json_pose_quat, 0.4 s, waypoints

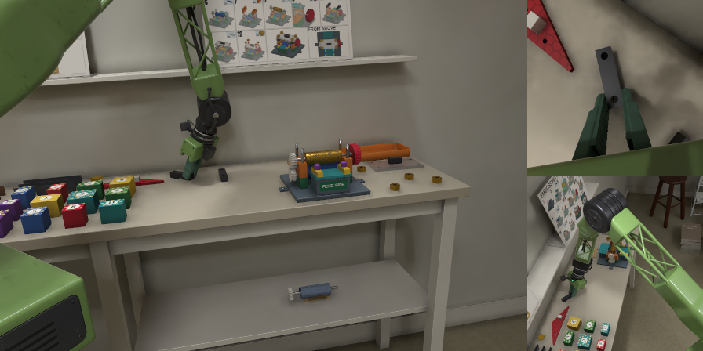R 809 326 7, -4 47 -88, 100 7 0, 19. Base. Camera -22 -498 382, 79 53 -32, 54 -84 -5
{"arm": {"position": [0.809, 0.326, 0.007], "rotation": [0.179, -0.660, -0.711, -0.164], "gripper": 0.019}, "base": [0.000, 0.000, 0.000]}

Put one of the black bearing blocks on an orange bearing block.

{"arm": {"position": [0.810, 0.321, 0.024], "gripper": 0.000}, "base": [0.000, 0.000, 0.001]}
